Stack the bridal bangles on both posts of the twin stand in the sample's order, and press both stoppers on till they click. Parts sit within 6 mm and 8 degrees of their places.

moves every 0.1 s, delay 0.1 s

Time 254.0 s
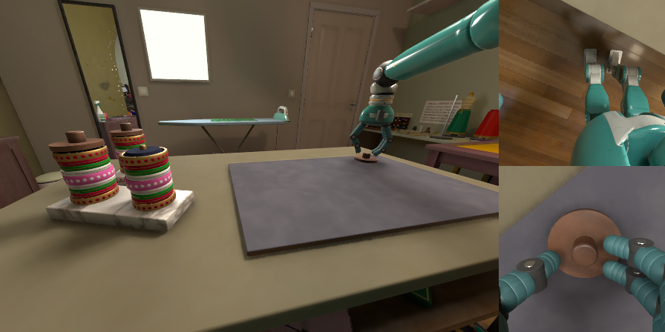C520 R599543389500600500594500465033t500474645i512525646m488524646e598468316 L428476247500600500583500556126t500575645i512426647m488426647e376452205 E466520

R500504500
Ri500499500m500499500
Rm500501500
hold
Rt500503500i500496500m500496500
Rt500510500i500495500m500490500
hold
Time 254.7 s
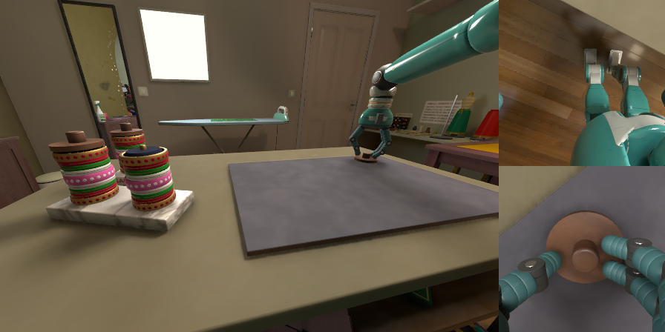C520 R599544389500600500594500465029t500476645i512522646m488523646e598468316 L428476247500600500583500556126t500575645i512426647m488426647e376452205 E466520

Rt500504500i500495500m500495500
Rt500502500i500495500m500497500
Rt500499500m500499500
Rt500506498i500497499m500495498
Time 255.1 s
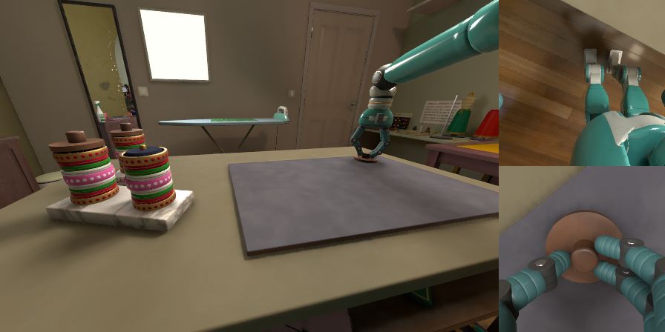C520 R599544389500600500594500465017t500483645i512517647m488516647e598468316 L428476247500600500583500556126t500575645i512426647m488426647e376452205 E466520

Rt500511496i500495497m500492497
R500499499t500515494i500492496m500489496
R496493497i500491496m500489496
R490486494m500488496
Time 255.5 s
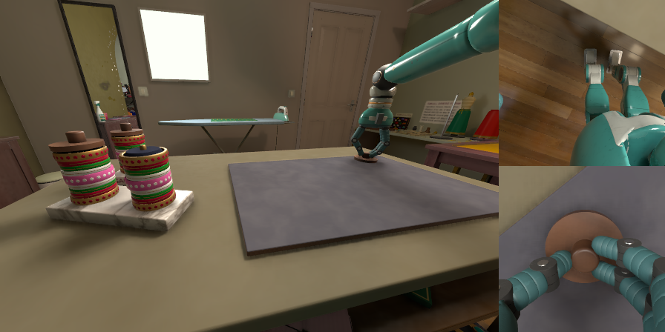C520 R598543389500600500594500465013t500485644i512516646m488515646e599467315 L428476247500600500583500556126t500575645i512426647m488426647e376452205 E466520

R476482487i500490497
R463481480
R455482476499500500500i500491497
R453484474
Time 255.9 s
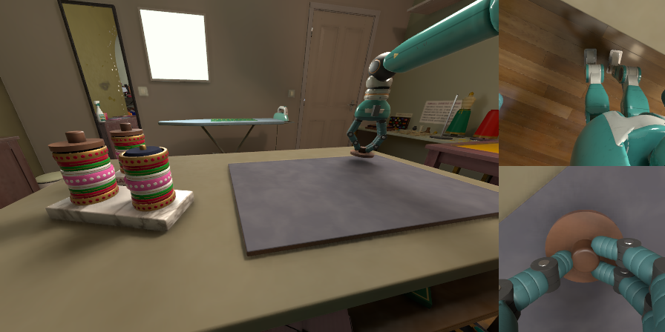C520 R587536383500600500594500465013t500485644i512515646m488515646e603459310 L428476247500600500583500556126t500575645i512426647m488426647e376452205 E466520

R452486473t500514494i500490496m500488495
R452487473t500515494i500489496m500487495
R452488474m500486495
R453488474
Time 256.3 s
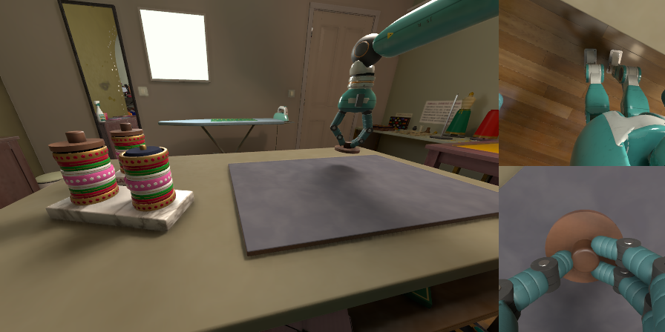C520 R566530371501600501593500464012t500486644i512515646m488515646e605455308 L428476247500600500583500556126t500575645i512426647m488426647e376452205 E466520

R452488473499500501500m500487495
R452489473t500514494i500490496
R452490474499500500500t500513494m500488495
R452490474i500491497e484505514
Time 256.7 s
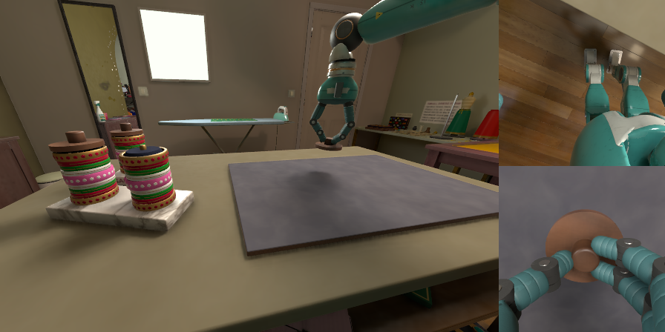C520 R545524360500600501593500464012t500486645i512515646m488514646e601456311 L428476247500600500583500556126t500575645i512426647m488426647e376452205 E466520

R453490474t500512495m500489496e482505515
R453490474499500501500e478506518
R453491474
R452490474499500500500
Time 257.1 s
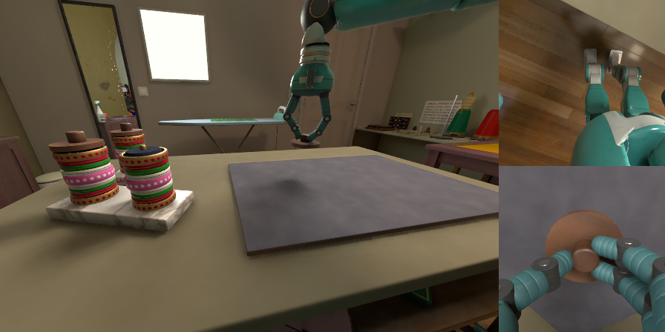C520 R525520349500600500593500464012t500486645i512516646m488514646e592459318 L428476247500600500583500556126t500575645i512426647m488426647e376453205 E466520

R452490474
R452490474i500492497
R452490474
R452491474499500500500
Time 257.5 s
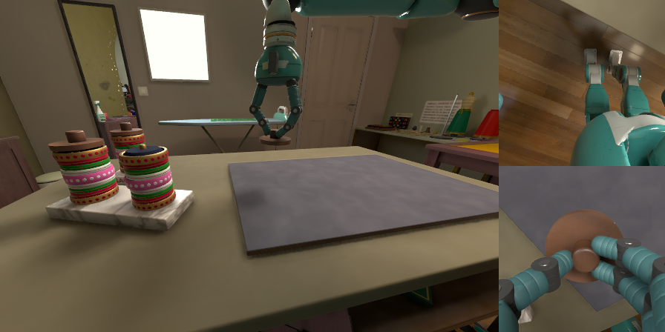C520 R504515338500600500593500464012t500486645i512516646m488515646e576463327 L428476247500600500583500556126t500575645i512426647m488426647e376452205 E466520

R452491474e454501512
R452491474e452498509
R452491474
R452492474
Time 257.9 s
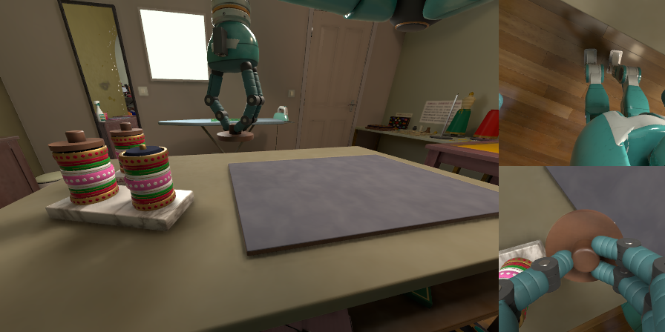C520 R483511326500600500593500464012t500486645i512516646m488515646e555463331 L428476247500600500583500556126t500575645i512426647m488426647e376453205 E466520

R452491474
R452491474
R453492475
R455493476499500501500
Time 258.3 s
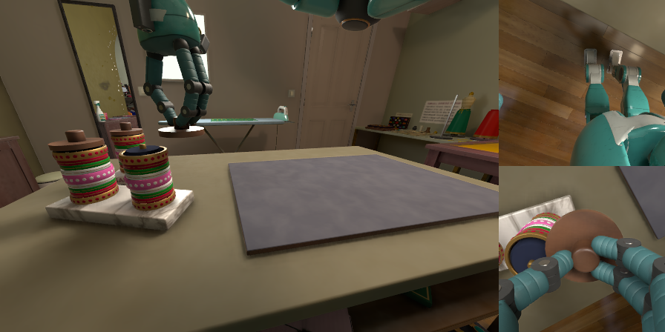C520 R462507315501600500593500464012t500486645i512516646m488515646e532462329 L428475247500600500583500556126t500575645i512426647m488426647e376452205 E466520

R464496480
R475498487
R488499494
R497500498
